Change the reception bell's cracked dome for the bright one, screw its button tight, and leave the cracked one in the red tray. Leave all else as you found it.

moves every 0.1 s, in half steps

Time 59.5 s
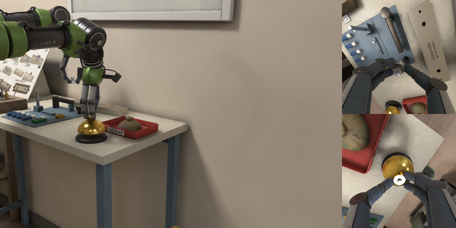C514 R445557481494600493496492400020t500481645i512518646m488516647e396498398 L409545556491599495588510545016t500517645i512485646m488484646e336492491

R529428455500502500500t500496500i500504500m500505500 L543504407500516500500
R548440428499512498500t500488500i500513500m500514500 L550506392500522500500
R562456408499522498500t500488500i500513500m500515500 L552506383500528500500
R569470397499532498500 L555508380499532498500
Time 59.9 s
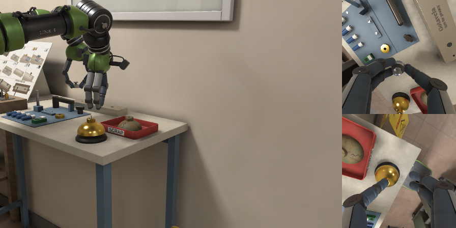C514 R454547468494600493488493401044t500469645i512530646m488530647e394499394 L418547537490599497594511532016t500517645i512485646m488484646e336494485

R573476395500538496500t500495500 L555508380499534498500
R571482396498542497500 L556508381499534498500
R568482399498542497500 L554508382500534500500
R568482399498542497500 L554510382498534501500
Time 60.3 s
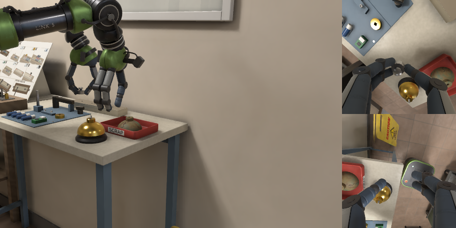C514 R467544450494600495463493407050t500466645i512533646m488533647e391499390 L429548516490599499599510511016t500517645i512485646m488484646e337494479

R570482398497542495500 L554512382498534501500
R568482402498538497500 L553516381497532499500
R561484411498530497500 L552518383499528498500
R546486431498520497500 L549520390499524498500
